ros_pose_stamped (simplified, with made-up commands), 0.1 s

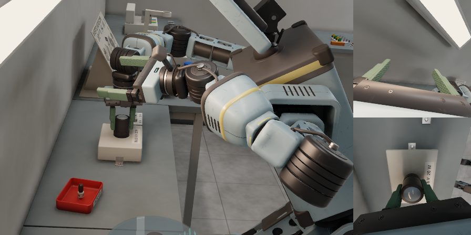R 527 -54 86, 0 0 -100, -94 -33 0, 46. L 501 288 355, 94 -31 -13, -24 -90 36, 110. Camera 336 1323 698, 2 -92 -38, -99 -6 9
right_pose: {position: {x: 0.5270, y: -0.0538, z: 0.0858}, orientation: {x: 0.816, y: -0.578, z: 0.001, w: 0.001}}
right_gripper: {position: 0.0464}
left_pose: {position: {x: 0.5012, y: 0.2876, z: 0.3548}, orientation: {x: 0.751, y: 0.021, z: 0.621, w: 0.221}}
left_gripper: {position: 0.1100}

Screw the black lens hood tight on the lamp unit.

right_pose: {position: {x: 0.5280, y: -0.0535, z: 0.0858}, orientation: {x: 0.811, y: -0.585, z: 0.001, w: 0.001}}
right_gripper: {position: 0.0724}
left_pose: {position: {x: 0.5014, y: 0.2878, z: 0.3545}, orientation: {x: 0.752, y: 0.021, z: 0.621, w: 0.221}}
